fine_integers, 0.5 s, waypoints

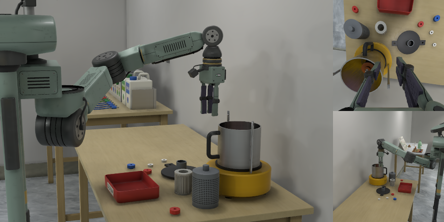R 732 178 263, -1 0 -100, -16 99 0, 39. Base. Camera 153 -1314 557, 27 95 -19, 96 -27 0
73236,17829,26290,2571,-31234,27,3949,0,0,0

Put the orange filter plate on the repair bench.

79868,10596,28205,1016,-31416,-4,3950,-9,-4,1
